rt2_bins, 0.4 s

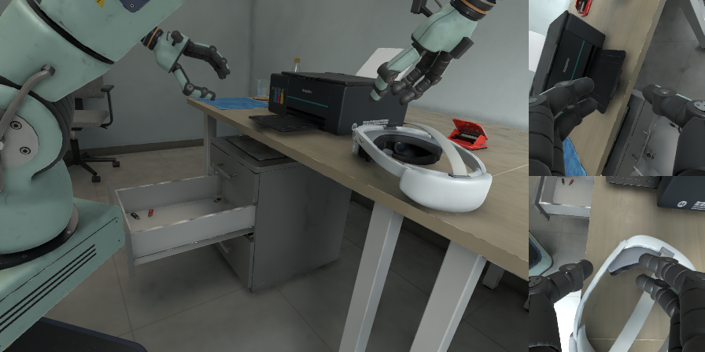R 475 -698 615, 43 38 -82, 70 -71 4, 58, tips 0 -43 176, 15 38 178, -15 38 178. L 631 -249 585, 36 -77 -53, -71 15 -69, 62, tips 0 45 176, 15 -39 178, -15 -39 178. Camera -209 -575 673, 91 18 -38, 22 -97 7

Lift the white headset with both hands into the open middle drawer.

0 131 102 120 115 146 109 150 128 129 128 128 129 128 128 129 128 107 54 125 143 99 110 151 128 126 128 128 128 128 128 128 128
